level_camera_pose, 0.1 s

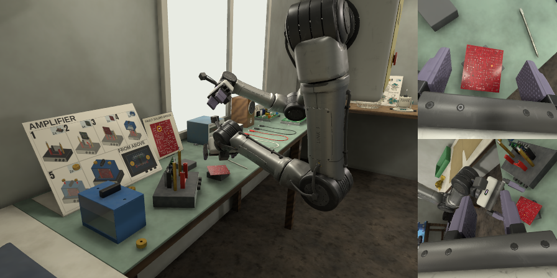R 26 177 1080, -30 34 -89, -65 60 46, 36. L 38 356 982, -13 64 76, 99 0 17, 94. Base. Camera 1209, 0 29 96, 100 0 0
R506544520470534411435560546036 L509589495487564576599500517094 B500500500

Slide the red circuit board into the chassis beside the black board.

L509591497487564576599500517094
